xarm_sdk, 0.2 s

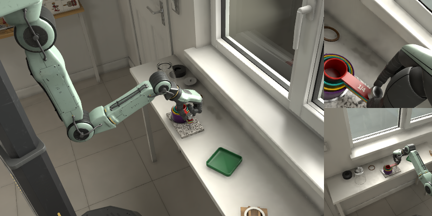R 527 -161 101, 0 0 -100, 97 -26 0, 12, tips 19 34 149, 21 76 150, 9 53 84, -13 50 74. Base. Camera -228 -990 1064, 46 62 -63, 74 -66 -11
arm.set_servo_cartesian([527.1, -160.6, 101.2, -179.9, -0.2, 74.9])
arm.set_gripper_position(89)
arm.move_thumb(19.0, 33.7, 149.2)
arm.move_index(20.7, 76.4, 150.4)
arm.move_middle(8.5, 53.4, 83.9)
arm.move_ring(-13.5, 49.6, 74.2)
base.move(0.0, 0.0, 0.0)

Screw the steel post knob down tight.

arm.set_servo_cartesian([526.8, -160.1, 101.4, -179.9, -0.2, 74.9])
arm.set_gripper_position(126)
arm.move_thumb(18.1, 30.3, 148.7)
arm.move_index(21.8, 79.9, 149.9)
arm.move_middle(8.5, 53.4, 83.6)
arm.move_ring(-13.5, 49.6, 74.3)
